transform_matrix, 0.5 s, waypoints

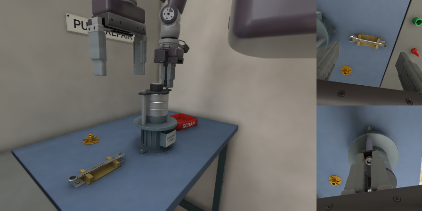R 384 -53 218, 0 0 -100, -100 1 0, 12. L 323 214 269, -1 0 -100, 0 100 0, 94. Base. Camera 56 447 276, 58 -79 -23, -80 -60 3
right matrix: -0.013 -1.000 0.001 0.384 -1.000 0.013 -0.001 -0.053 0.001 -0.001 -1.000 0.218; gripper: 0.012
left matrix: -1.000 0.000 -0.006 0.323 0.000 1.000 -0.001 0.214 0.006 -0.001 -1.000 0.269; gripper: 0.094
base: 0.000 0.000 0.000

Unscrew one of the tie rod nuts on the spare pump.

right matrix: 0.918 -0.397 0.004 0.384 -0.397 -0.918 0.000 -0.051 0.003 -0.002 -1.000 0.218; gripper: 0.000
left matrix: -1.000 0.001 -0.002 0.324 0.001 1.000 -0.001 0.215 0.002 -0.001 -1.000 0.269
